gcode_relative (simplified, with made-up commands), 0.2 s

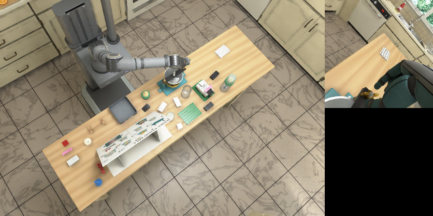R 416 373 147, 0 0 -100, -1 100 0, 12, tips 13 22 104, 13 57 105, 5 36 62. Base. Camera 873 -233 1500, -22 24 -95, 59 80 7

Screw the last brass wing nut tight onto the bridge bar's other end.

G91 G1 X1.4 Y1.0 Z-0.4 A0.1 B0.5 C2.5 S11.9
